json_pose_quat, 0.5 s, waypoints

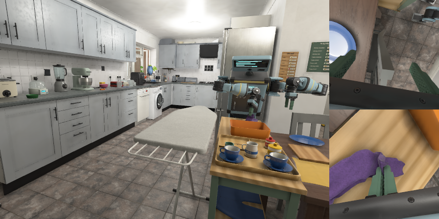R 464 18 881, 43 -11 -90, 77 -47 43, 3. L 400 298 964, 2 0 -100, -100 0 -2, 110. Base. Camera 2060 -177 1207, -92 -34 -20, -35 94 3
{"right": {"position": [0.464, 0.018, 0.881], "rotation": [0.160, 0.842, 0.488, 0.162], "gripper": 0.003}, "left": {"position": [0.400, 0.298, 0.964], "rotation": [0.007, -0.709, 0.706, -0.004], "gripper": 0.110}, "base": [0.000, 0.000, 0.000]}

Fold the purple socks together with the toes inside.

{"right": {"position": [0.434, 0.058, 0.839], "rotation": [0.247, 0.749, 0.582, 0.196], "gripper": 0.026}, "left": {"position": [0.399, 0.298, 0.963]}}
